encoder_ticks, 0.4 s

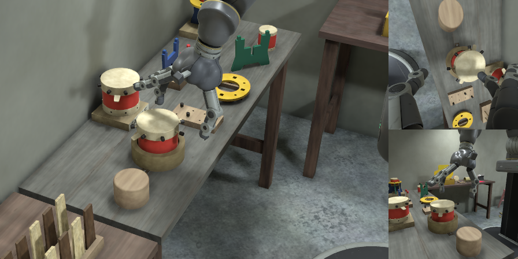R joints 2 29 8 117 -10 22 22, 609 62 156, 27 7 -96, 91 -33 23, 118, tips 0 -72 176, 30 122 160, 0 69 178, -30 125 157. Torso joints 686. Camera 208 1260 1021, 24 -78 -58, -95 -32 3
2071,2376,2143,3374,1938,2297,2296,118,0,-72,176,30,122,160,0,69,178,-30,125,157,686

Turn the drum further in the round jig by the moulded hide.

2084,2525,2163,3099,1795,2639,1970,119,0,-72,176,30,126,156,0,70,178,-30,124,157,686
